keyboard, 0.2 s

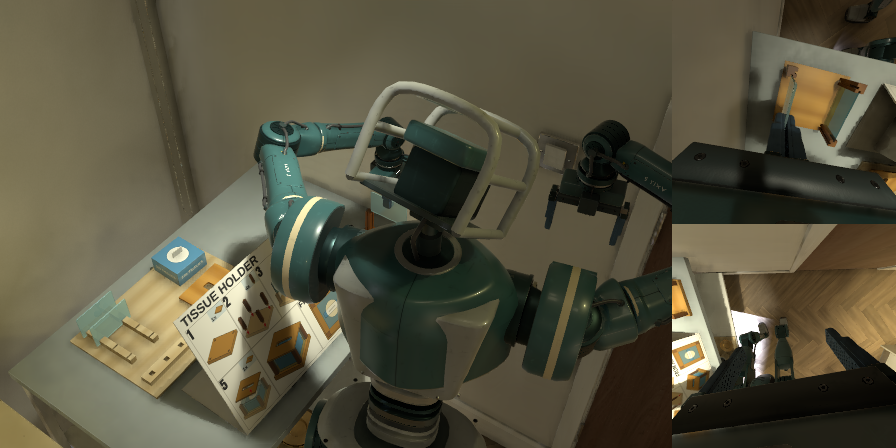R 441 984 1001, 0 100 0, 92 0 -39, 110. L 98 1215 1346, 1 100 -1, -60 0 -80, 2. Base. Camera 2117, -2 69 72, 100 3 0

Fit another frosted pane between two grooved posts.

L> f3 x2
